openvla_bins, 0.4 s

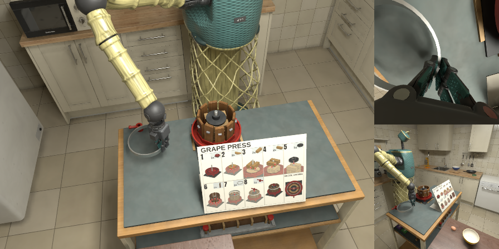R -111 96 1458, 9 65 75, 85 34 -40, 8. Base. Camera 2110, -8 -65 -76

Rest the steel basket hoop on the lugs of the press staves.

164 81 76 124 158 153 0 128 128 128
